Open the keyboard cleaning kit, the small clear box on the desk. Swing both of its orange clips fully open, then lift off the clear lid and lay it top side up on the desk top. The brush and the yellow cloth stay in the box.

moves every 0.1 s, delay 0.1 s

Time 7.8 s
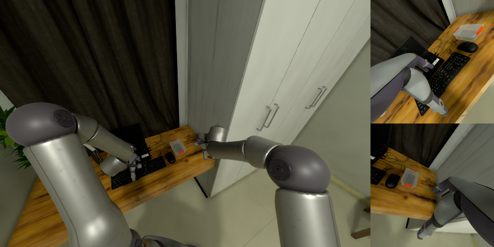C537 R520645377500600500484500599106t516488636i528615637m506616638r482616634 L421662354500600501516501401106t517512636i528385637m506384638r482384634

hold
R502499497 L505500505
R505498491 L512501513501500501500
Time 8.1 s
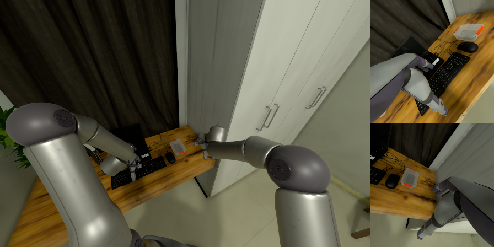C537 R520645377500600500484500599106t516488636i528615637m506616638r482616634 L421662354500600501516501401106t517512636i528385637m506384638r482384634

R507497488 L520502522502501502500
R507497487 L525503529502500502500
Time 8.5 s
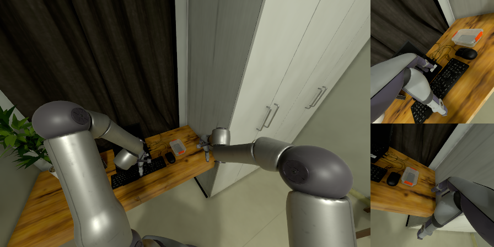C537 R522643372500600500484500599106t516488636i528615637m506616638r482616634 L430663364497600503516503401106t517512636i528385637m506384638r482384634

R507498487 L534503538503498503500
R507498487 L533503538502496502500
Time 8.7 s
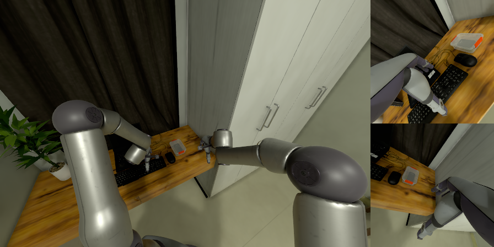C537 R524643369500600500484500599106t516488636i528615637m505616638r482616634 L437663373494600505517506402106t517512636i528385637m505384638r482384634

R507497487 L532502538501495501500
R507497486 L533502538501494501500
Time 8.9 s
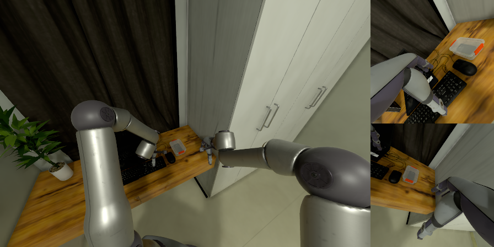C537 R526642365500600500484500599106t516488636i528615637m505616638r482616634 L446664383492600505522507403106t517512636i528385637m505384638r482384634

R507497487 L533503537502493501500
R507498487 L533503538501492500500
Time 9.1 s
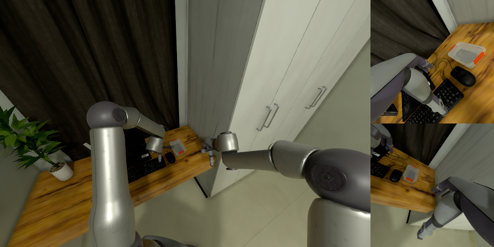C537 R527641363500600500484500599106t516488636i528615637m506616638r482616634 L451664389491599506526508404106t517512636i528385637m506384638r482384634

R507498487 L532503538501491498500
R506497487 L532503538500491497500
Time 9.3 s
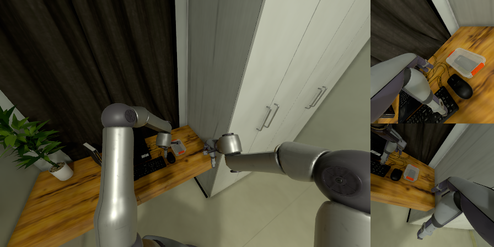C537 R528641360500600500484500599106t516488636i528615637m506616638r482616634 L458665397491599505532508405106t517512636i528385637m506384638r482384634

R506497487 L532506538500491496500
R506498488 L530510537500492496500
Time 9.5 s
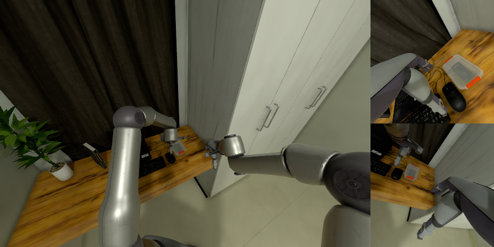C537 R530640357500600500484500599106t516488636i528615637m506616638r482616634 L465666406493600504539507408106t517512636i528385637m505384638r482384634

R505499492 L527515532500494497500
R502500496 L522518526500496497500
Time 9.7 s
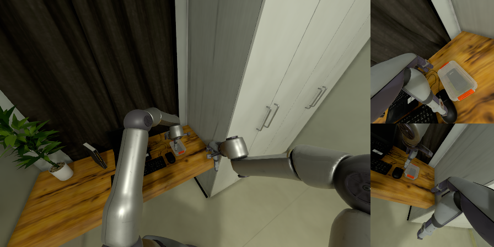C537 R531640355500600500484500599106t516488636i528615637m506616638r482616634 L472668413496600503544505410106t517512636i528385637m506384638r482384634

L515518519501498498500
L509515512
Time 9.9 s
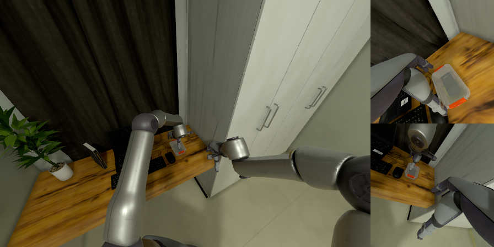C537 R531640354500600500484500599106t516488636i528615637m505616638r482616634 L476672418497600503546504411106t517512636i528385637m505384638r482384634

L505510507
L502505503
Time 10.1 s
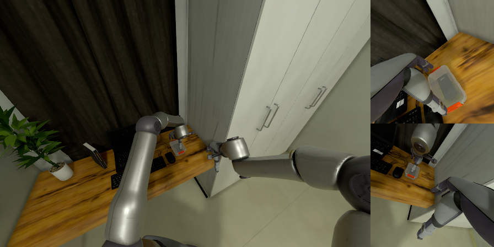C537 R531640354500600500484500599106t516488636i528615637m506616638r482616634 L478675420498600503547504412106t517512636i528385637m505384638r482384634

L500502501
hold
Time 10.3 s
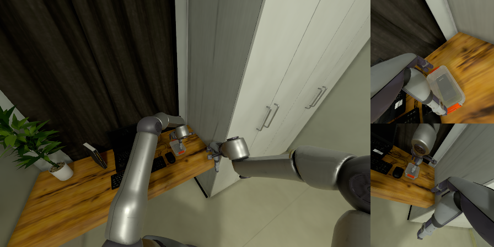C537 R531640354500600500484500599106t516488636i528615637m505616638r482616634 L478676421498600504546504412106t517512636i528385637m505384638r482384634

L500500500
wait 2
L500504500
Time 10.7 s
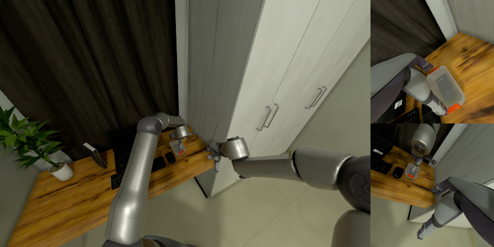C537 R531640354500600500484500599106t516488636i528615637m505616638r482616634 L478676421498600504546505412106t517512636i528385637m506384638r482384634

L500509500500499500500
L500513500
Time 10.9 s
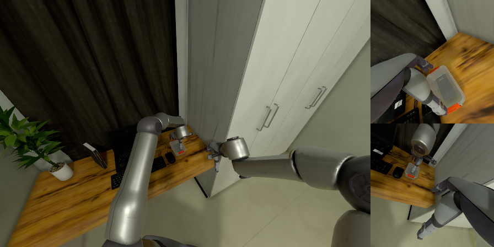C537 R531640354500600500484500599106t516488636i528615637m506616638r482616634 L478677421498600504546505412106t517512636i528385637m505384638r482384634

L500514500
L500515500
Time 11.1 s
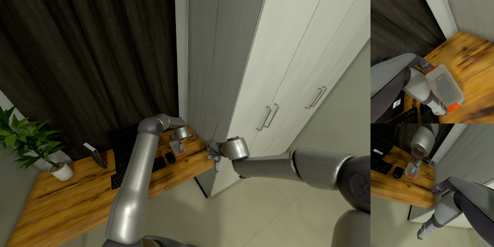C537 R531640354500600500484500599106t516488636i528615637m505616638r482616634 L478679421498600504547505412106t517512636i528385637m506384638r482384634

L500513500
L501512500
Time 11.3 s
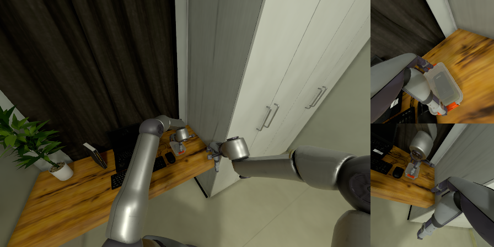C537 R531640354500600500484500599106t516488636i528615637m506616638r482616634 L478683421498600504547505412106t517512636i528385637m506384638r482384634

L501513499
L500514498
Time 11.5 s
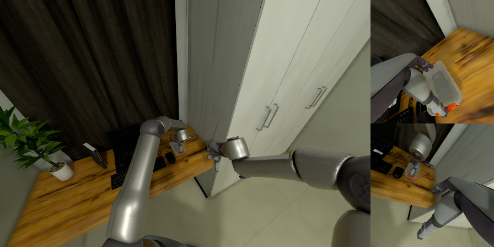C537 R531640354500600500484500599106t516488636i528615637m506616638r482616634 L478684421498600504547504412106t516516635i528385637m506384638r482384634

L500515498t502492503
L501516497t502490504
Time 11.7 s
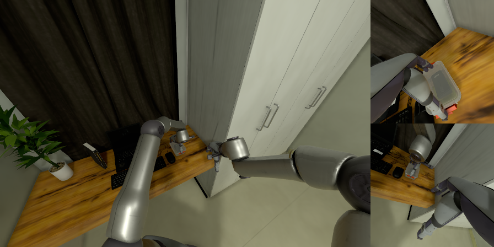C537 R531640355500600500484500599106t516488636i528615637m505616638r482616634 L478685421498600504547505412106t515520633i528385637m506384637r482384634

L501516496t502487504
L501515494t502485505m500503502
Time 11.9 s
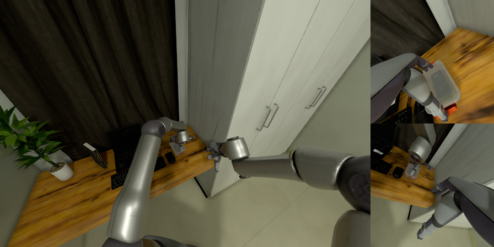C537 R531640355500600500484500599106t516488636i528615637m505616638r482616634 L479686421497600506547506412106t515521632i529384637m505382636r482384634

L502515493t502484506i500502501m500506503
Lt503483505i500503501
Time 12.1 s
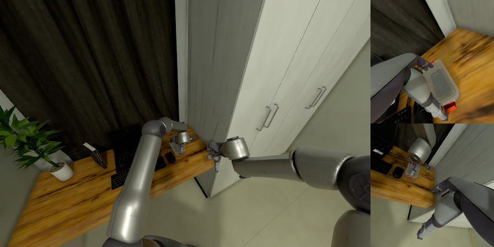C537 R531640355500600500484500599106t516488636i528615637m506616638r482616634 L479686421497600507547507412106t516520633i529383636m506378636r482384634

L501513496t503483505i500504501m500511503
Lt503482506i499505502m500514504
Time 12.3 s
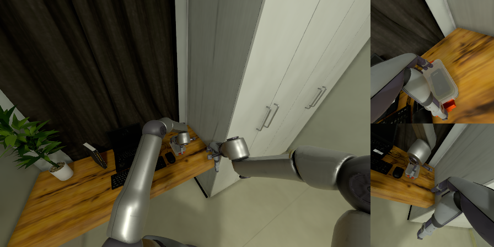C537 R531640355500600500484500599106t516488636i528615637m505616638r482616634 L479686420496600507547508412106t516518634i529382636m506376636r482384634

Lt503482505i499506502m500516504
Lt503481506i499507503m500518504
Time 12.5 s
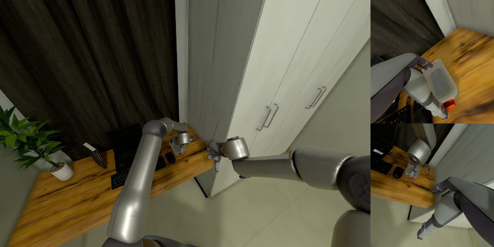C537 R531640354500600500484500599106t516488636i528615637m505616638r482616634 L479686420496600507547508412106t516517634i529382636m506375636r482384634

Lt503480506m500520504
L500512495498500499500t503479506i499507503m500521504
